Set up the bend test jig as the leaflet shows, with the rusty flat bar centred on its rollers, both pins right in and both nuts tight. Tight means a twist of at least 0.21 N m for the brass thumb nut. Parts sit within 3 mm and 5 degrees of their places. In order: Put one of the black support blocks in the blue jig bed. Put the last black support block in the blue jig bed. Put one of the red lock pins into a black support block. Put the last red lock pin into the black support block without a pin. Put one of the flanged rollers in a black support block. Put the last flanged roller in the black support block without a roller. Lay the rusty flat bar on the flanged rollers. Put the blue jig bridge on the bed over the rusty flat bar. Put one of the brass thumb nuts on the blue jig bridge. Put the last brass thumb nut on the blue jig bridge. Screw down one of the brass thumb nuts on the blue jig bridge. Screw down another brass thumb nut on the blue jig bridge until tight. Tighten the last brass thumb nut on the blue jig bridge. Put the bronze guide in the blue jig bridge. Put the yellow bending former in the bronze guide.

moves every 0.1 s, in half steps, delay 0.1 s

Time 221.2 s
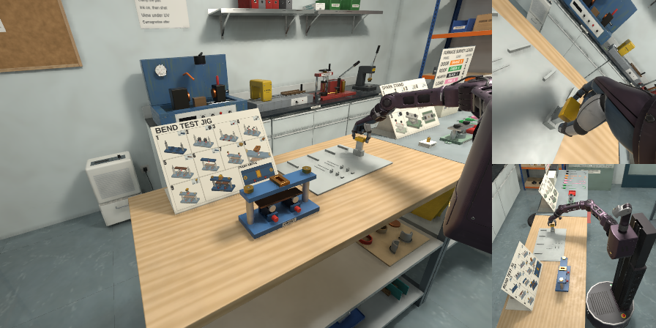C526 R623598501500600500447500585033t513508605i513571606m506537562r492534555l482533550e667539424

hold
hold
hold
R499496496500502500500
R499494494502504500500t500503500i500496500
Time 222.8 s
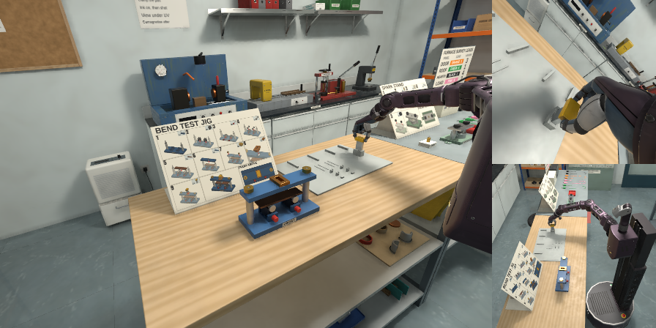C526 R623597501500600500449500586022t513514604i512562605m506537560r492534553l482533548e667539424

R499494496m500500497r500500498l501501498
R499480496r500500498
R497460496m500500497r500500498l500500498
R489438488
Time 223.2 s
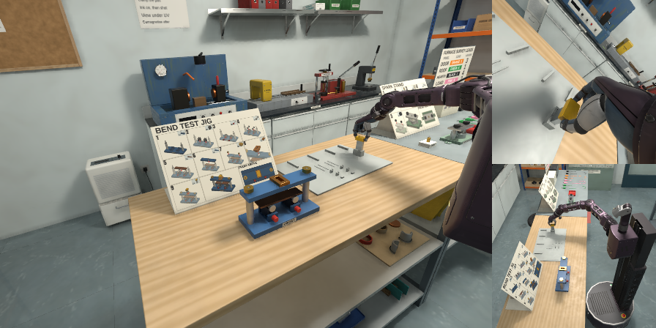C526 R623594501500600500449500586022t513514605i512561605m506537557r492534551l483534546e668539424

R479424476t501518496m500500498r500500498l500500498
R458428453m500500498r500500498
R438442435502502502500
R425456423
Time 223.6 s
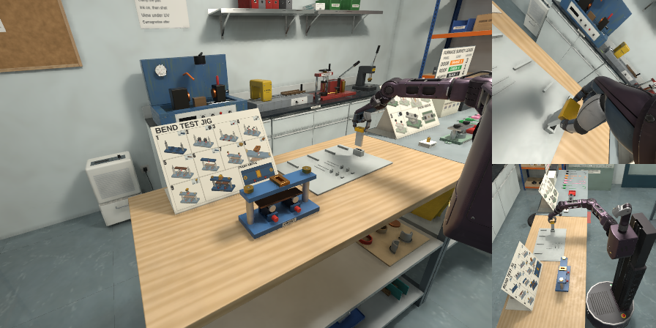C526 R616581493500600501449499586022t513514605i512562605m506537554r492533549l482534544e671537422

R422464420m500501499r500501499l500501499
R420468418500500502500
R418470417
R418472417500500502500e480478510
